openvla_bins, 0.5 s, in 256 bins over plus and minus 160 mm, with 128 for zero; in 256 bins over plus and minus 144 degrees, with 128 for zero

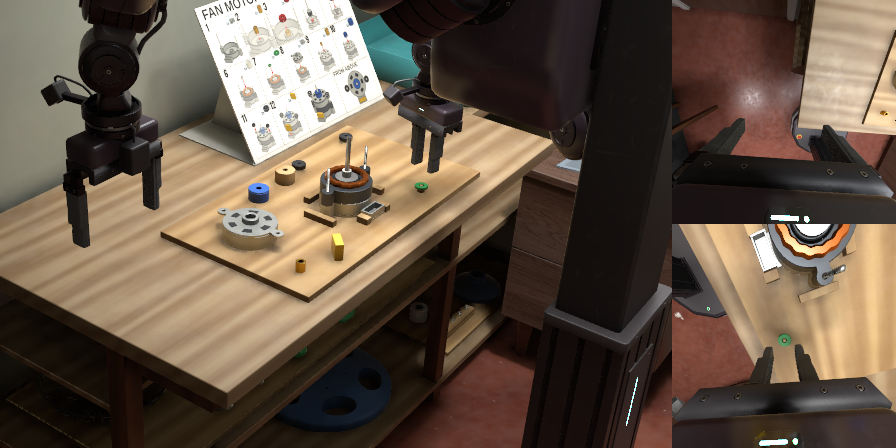R 157 -110 1963, -5 86 51, -65 -42 64, 30. L -270 -9 1382, -5 86 50, 57 -38 72, 110. Base. Camera 953, 6 -86 -50

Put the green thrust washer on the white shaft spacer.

129 135 133 128 129 128 70 128 128 128 128 128 128 255 128 128 128
